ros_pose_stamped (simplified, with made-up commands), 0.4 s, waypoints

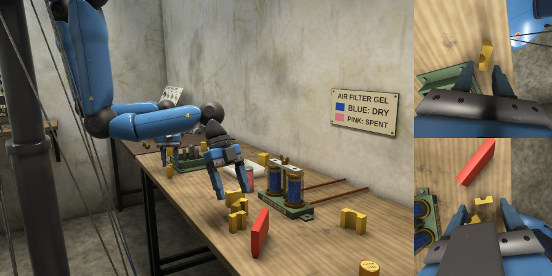R 332 -492 107, 0 -44 -90, -100 0 0, 69. L 372 16 52, 0 0 -100, -84 54 0, 39. Base. Camera -126 -1165 451, 48 84 -23, 86 -51 -5
right_pose: {position: {x: 0.3324, y: -0.4920, z: 0.1070}, orientation: {x: 0.688, y: -0.690, z: 0.159, w: 0.159}}
right_gripper: {position: 0.0690}
left_pose: {position: {x: 0.3718, y: 0.0164, z: 0.0519}, orientation: {x: 0.477, y: -0.879, z: -0.001, w: 0.000}}
left_gripper: {position: 0.0395}
base: {forward: 0.0000, left: 0.0000, turn_left: 0.000}

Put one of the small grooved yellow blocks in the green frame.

right_pose: {position: {x: 0.3324, y: -0.4921, z: 0.1070}, orientation: {x: 0.687, y: -0.691, z: 0.160, w: 0.159}}
left_pose: {position: {x: 0.3717, y: 0.0160, z: 0.0475}, orientation: {x: 0.477, y: -0.879, z: 0.000, w: 0.000}}
